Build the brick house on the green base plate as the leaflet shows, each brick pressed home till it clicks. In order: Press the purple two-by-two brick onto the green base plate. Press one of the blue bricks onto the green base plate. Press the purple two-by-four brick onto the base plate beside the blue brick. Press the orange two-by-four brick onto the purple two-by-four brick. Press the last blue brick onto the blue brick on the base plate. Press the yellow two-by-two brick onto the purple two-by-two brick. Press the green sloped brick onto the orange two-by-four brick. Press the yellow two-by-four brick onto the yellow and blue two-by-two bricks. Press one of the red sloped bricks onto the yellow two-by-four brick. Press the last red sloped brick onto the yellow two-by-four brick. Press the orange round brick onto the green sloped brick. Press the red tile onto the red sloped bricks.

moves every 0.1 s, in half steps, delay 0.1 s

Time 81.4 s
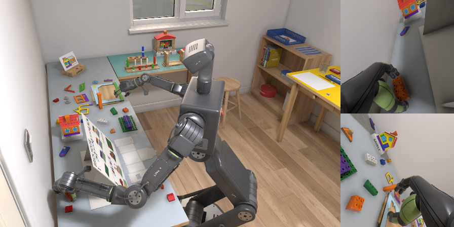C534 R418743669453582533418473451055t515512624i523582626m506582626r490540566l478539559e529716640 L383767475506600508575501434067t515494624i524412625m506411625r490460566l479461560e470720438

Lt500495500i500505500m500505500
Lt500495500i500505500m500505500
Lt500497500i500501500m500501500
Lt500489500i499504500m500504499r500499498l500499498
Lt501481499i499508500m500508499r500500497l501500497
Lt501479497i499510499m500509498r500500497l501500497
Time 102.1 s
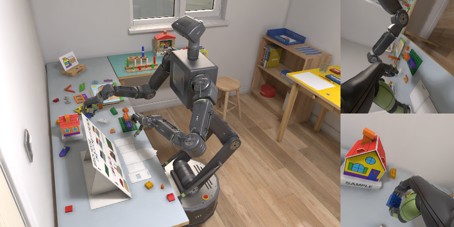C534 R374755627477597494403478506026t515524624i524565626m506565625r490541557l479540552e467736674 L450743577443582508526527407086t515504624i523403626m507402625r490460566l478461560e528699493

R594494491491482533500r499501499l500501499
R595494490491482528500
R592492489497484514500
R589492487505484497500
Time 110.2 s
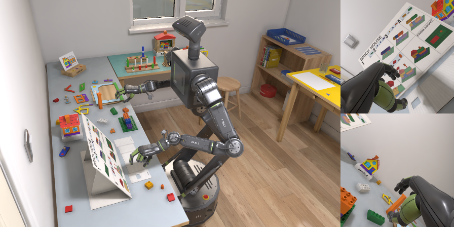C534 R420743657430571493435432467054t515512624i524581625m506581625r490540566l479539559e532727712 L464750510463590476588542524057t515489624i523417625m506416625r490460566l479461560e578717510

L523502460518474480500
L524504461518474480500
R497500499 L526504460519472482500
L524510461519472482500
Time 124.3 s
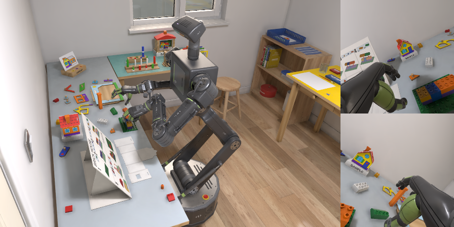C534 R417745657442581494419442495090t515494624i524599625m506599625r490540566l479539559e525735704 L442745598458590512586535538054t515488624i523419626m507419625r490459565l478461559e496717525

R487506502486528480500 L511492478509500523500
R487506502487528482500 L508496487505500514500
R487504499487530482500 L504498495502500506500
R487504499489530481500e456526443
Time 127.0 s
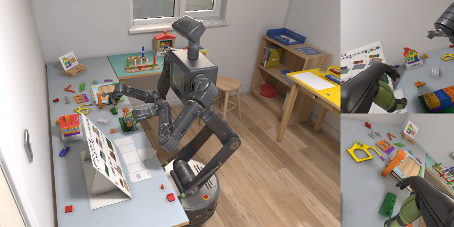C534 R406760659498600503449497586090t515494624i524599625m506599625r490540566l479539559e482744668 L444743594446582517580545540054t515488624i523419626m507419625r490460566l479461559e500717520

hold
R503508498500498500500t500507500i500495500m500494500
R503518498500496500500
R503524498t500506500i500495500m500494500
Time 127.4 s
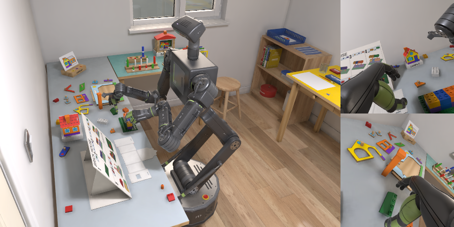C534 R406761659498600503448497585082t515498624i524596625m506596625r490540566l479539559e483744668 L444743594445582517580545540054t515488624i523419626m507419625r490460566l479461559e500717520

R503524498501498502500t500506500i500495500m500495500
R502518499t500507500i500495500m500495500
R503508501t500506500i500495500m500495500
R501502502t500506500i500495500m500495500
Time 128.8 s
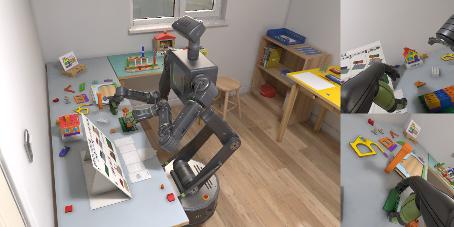C534 R406766658498600503447496585058t515511625i524585626m506585625r490540562l479540555e485744668 L444743594445582517580545540054t515488624i523419626m507419625r490460566l479461559e500717520

R506450498498486511500
R509450496497478517500i500490499r500501497l500500498
R514466495497470517500
R513484494499466516500e535504551
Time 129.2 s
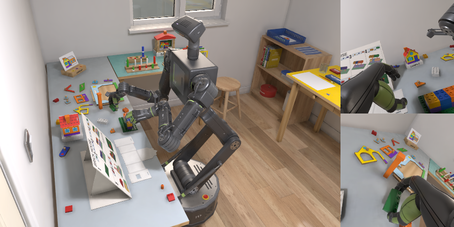C534 R407757658491600502439493579058t515511624i524584625m506584625r490540559l479540553e487745671 L444743594445582517580545540054t515488624i523419626m507419625r490460566l479461559e500717520

R513492491502464513500r500501499l500501499
R514494488504462509500
R514494488503462505500
R514496488506462501500t502521497r499501499l500501499
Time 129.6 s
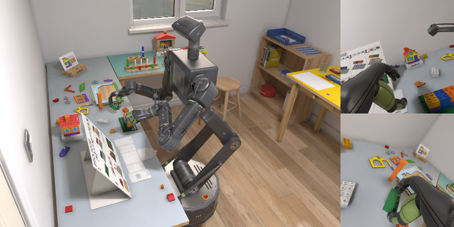C534 R410755655481598498419485557058t515511624i524584625m507585625r490541557l478541552e495745684 L444743594445582517580545540054t515488624i523419626m507419625r490460566l479461559e500717520

R514496488507462500500
R514494488504462499500
R512494486504462499500e503482549
R512494489506464501500e501480550
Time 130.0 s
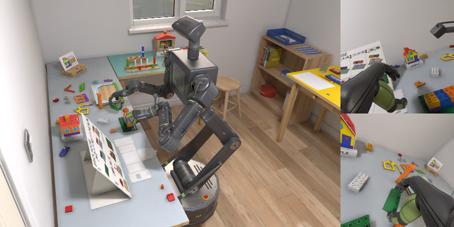C534 R412754653482598497406484531058t515511624i524585625m507584625r490542556l478542551e497742694 L444743594445582517580545540054t515488624i523419626m507419625r490460566l479461559e500717520

R512494489506462501500
R514494488506462501500
R512494486506462501500
R512496486506462498500
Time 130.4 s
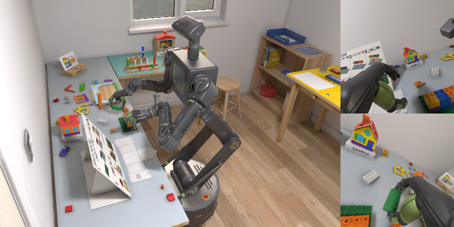C534 R414754650482598497402482507058t515511624i524585625m507584625r490542556l478542551e497738701 L444743594445582517580545540054t515488624i523419626m507419625r490460566l479461559e500717520

R512494486504462499500
R514494488506462501500
R514494488506462501500
R512494486506462501500
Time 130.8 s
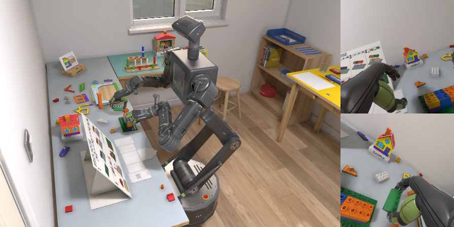C534 R417753647483599497405483474058t515511624i524585625m507584625r490542556l478542551e495731713 L444743594445582517580545540054t515488624i523419626m507419625r490460566l479461559e500717520

R512494486506462501500
R512494486504462499500
R512494486504462499500
R512494486506462501500
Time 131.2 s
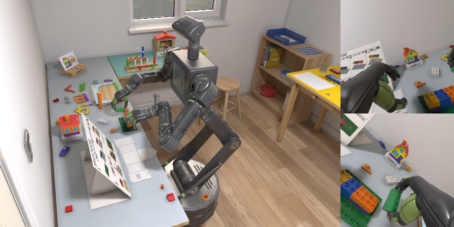C534 R420752645484599496416485448058t515511624i524585625m507584625r490542556l478542551e490723721 L444743594445582516580545540054t515488624i523419626m507419625r490460566l479461559e500717520

R512494486506462501500
R512494486504462499500
R512494486504462499500
R515494487504462502500
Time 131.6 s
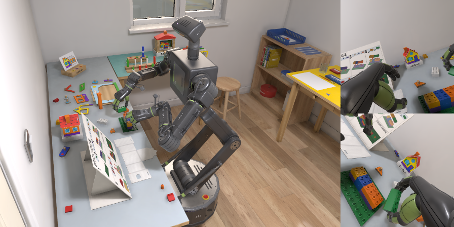C534 R422752642485599496432487428058t515511624i524585625m507584625r490542556l478542551e486716726 L444743594445582516580545540054t515488624i523419626m507419625r490460566l479461559e500717520

R514494485504462502500
R512494486504462499500
R512494486504462499500
R512494486506462501500
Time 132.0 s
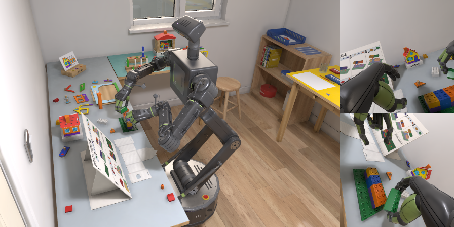C534 R425751639486599495459490410058t515511624i524585625m507584625r490542556l478542551e478707729 L444743594445582516580545540054t515488624i523419626m507419625r490460566l479461559e500717520

R515494487506462501500
R515494487504462502500
R515494487503462501500
R512494486504462499500
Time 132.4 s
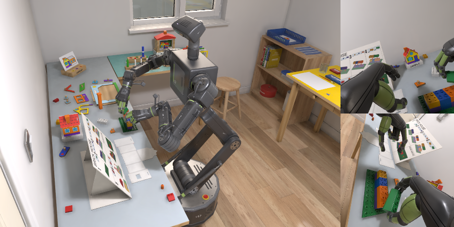C534 R427750637486599495482493402058t515511624i524585625m507584625r490542556l478542551e474705728 L444743594445582516580545540054t515488624i523419626m507419625r490460566l479461559e500717520

R512494486505462497500
R512496486505462494500
R511496488505464489500
R509496489504464488500
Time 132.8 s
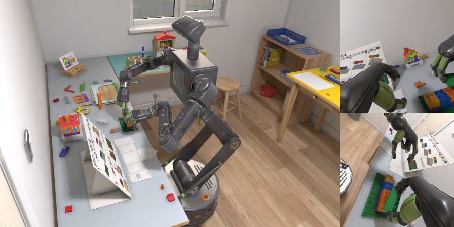C534 R430750634491599495514496401058t515511624i524585625m507584625r490542556l478542551e466707722 L444743594445582516580545540054t515488624i523419626m507419625r490460566l479461559e500717520

R506502491504470488500
R505508494502478489500
R505510497502488492500
R502508499
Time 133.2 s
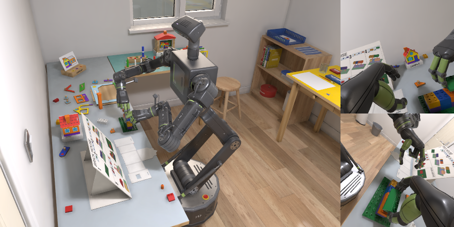C534 R431750633500600496532496405058t515511624i524585625m507584625r490542556l478542551e462710717 L444744594446582516580545540054t515488624i523419626m507419625r490460566l479461559e500717520

R502504499
R502502499501500502500
hold
hold
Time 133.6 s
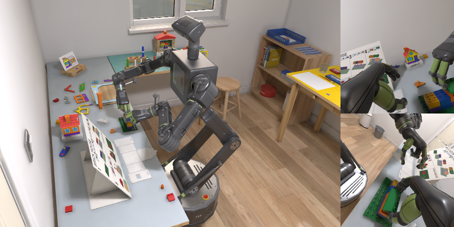C534 R431752633501600497534497406058t515511624i524585625m507584625r490542556l478542551e462711716 L444743594445582517580545540054t515488624i523419626m507419625r490460566l479461559e500717520

R502498499
R502500499499498503500
R500502500501498504500
R499502498501500504500
R499502498502500503500
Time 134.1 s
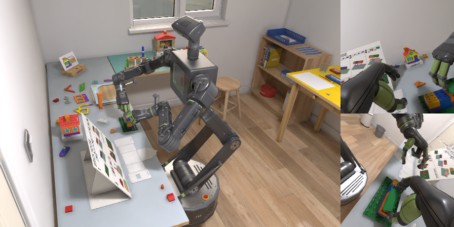C534 R431753633499600497535497406058t515511624i524585625m507584625r490542556l478542551e462711716 L444743594445582517580545540054t515488624i523419626m507419625r490460566l479461559e500717520

R500504500502500503500
hold
R502502499
R502502499
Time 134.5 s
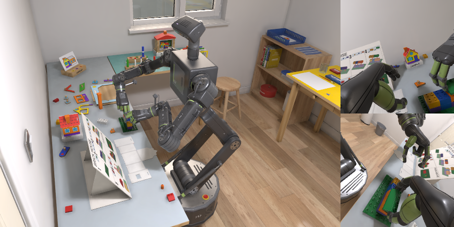C534 R430754633498600498535499406058t515511624i524585625m507584625r490542556l478542551e462711716 L444743594446582516580545540054t515488624i523419626m507419625r490460566l479461559e500717520

R502504499
R502504499
R504504499
R504502499
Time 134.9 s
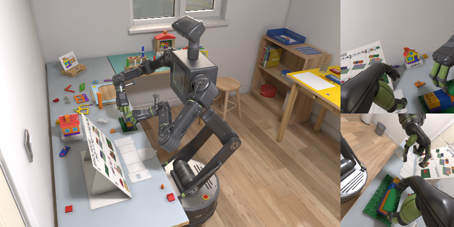C534 R430755633498600498535499406058t515511624i524584625m507584625r490542556l478542551e462711716 L444743594446582516580545540054t515488624i523419626m507419625r490460566l479461559e500717520

hold
hold
R504506499499500506500t503532493i499485499m499485497r500501500
R504510499498500508500t503538491i498482499m499482497
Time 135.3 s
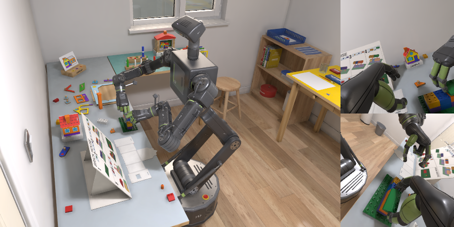C534 R430755633497600497535498406058t515511624i524584625m507584625r490542556l478542551e462711716 L444743594446582516580545540054t515488624i523419626m507419625r490460566l479461559e500717520

R504512499t504539490i498482498
R503516501499500503500
R502520499
R502524499t503538490i499481498m500482496
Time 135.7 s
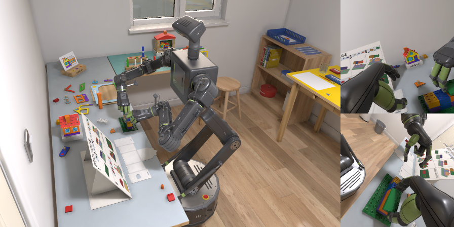C534 R430755633493600495535498406057t515511624i524584625m506584625r490543556l478542551e464711717 L444743594445582516580545540054t515488624i523419626m507419625r490460566l479461559e500717520

R502528499
R503530501
R503528501
hold
